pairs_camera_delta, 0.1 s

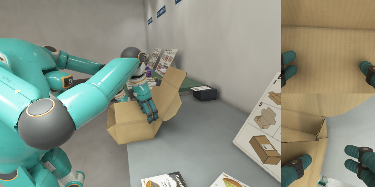R 28 82 621, 24 82 52, 43 39 -82, 47, tips 0 -32 145, 12 32 147, -12 32 147. L -34 136 852, 45 82 35, 16 31 -94, 92, tips 0 55 146, 12 -54 147, -12 -54 146. Base. Camera 1197, -9 -95 -29

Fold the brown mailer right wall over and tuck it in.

R: position x=+4 y=+1 z=+3 rotation rx=+0.1 ry=-0.7 rz=-1.0 grip=+1 thumb thumb_x=+0 thumb_y=-1 thumb_z=+0 index index_x=+0 index_y=+0 index_z=+0 middle middle_x=+0 middle_y=+0 middle_z=+0 | L: position x=-1 y=+9 z=+4 rotation rx=-0.2 ry=-0.1 rz=+0.4 grip=-3 thumb thumb_x=+0 thumb_y=-1 thumb_z=+0 index index_x=+0 index_y=+0 index_z=+0 middle middle_x=+0 middle_y=+4 middle_z=+1 | base forward=+0 left=+0 turn_left=+0.0
